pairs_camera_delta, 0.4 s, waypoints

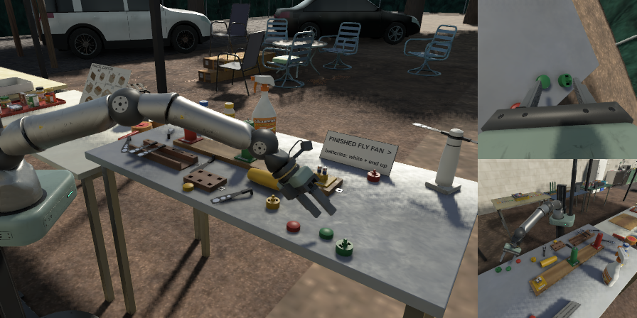R 208 129 904, 67 74 4, 31 -23 -92, 60. Base. Camera 566, 0 -91 -41

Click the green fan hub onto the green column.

position x=+19 y=+17 z=-23 rotation rx=+15.0 ry=+20.3 rz=-5.9 | base forward=+0 left=+0 turn_left=+0.0
